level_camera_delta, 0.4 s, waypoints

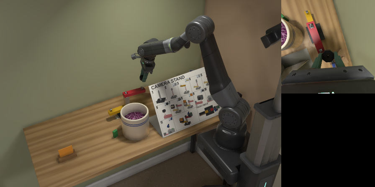R -35 977 1477, -26 96 10, -21 -16 96, 38. Base. Camera 1191, -3 60 80, 100 5 0

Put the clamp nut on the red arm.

R427498448494453489462 B500500500
